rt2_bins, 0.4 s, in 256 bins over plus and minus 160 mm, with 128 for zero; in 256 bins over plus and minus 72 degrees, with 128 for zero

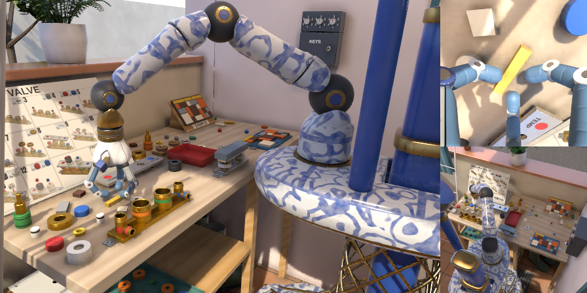R 480 363 797, 0 -1 -100, 100 5 0, 31, tips 0 -23 132, 21 12 132, -21 11 132. Base. Camera -123 893 1193, 47 -82 -32, -86 -50 3

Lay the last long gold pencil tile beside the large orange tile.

0 128 128 120 128 128 128 199 128 128 128 128 128 128 128 128 128 128 128 128
